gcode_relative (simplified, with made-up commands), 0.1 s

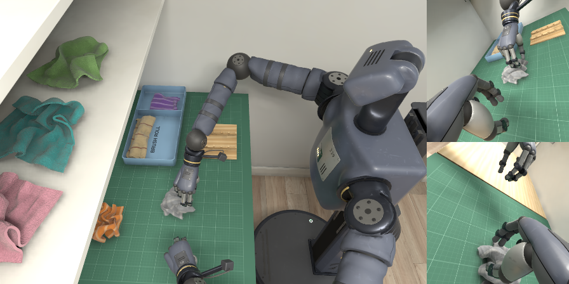R 533 8 850, 2 6 -100, 28 96 6, 37, tips 15 21 124, 24 73 126, 6 73 126, -10 40 66, -21 39 59. L 521 233 902, 1 -28 -96, -52 82 -24, 29, tips 15 -25 124, 23 -69 125, 7 -70 125, -10 -40 66, -22 -39 59. Base. Camera 427 546 1840, 3 -63 -78, -100 -5 0

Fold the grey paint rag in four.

T1 G91 G1 X0.2 Y3.9 Z-6.0 A-0.9 B0.1 C2.0 S37.3
T2 G91 G1 X-0.2 Y1.4 Z0.9 A0.0 B0.0 C0.0 S29.7
